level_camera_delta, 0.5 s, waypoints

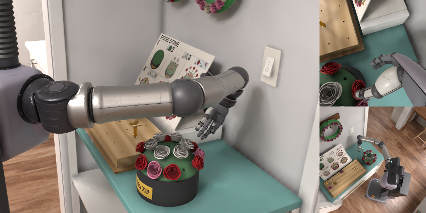R 142 517 1035, -64 65 -42, 26 69 67, 62, tips 12 2 105, 20 76 105, 6 76 105, -8 35 52. Base. Camera 1503, 1 39 92, 100 -3 0

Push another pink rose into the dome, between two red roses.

R400477668535489463501t500501500i500500500m500500500r500499503 B500500500
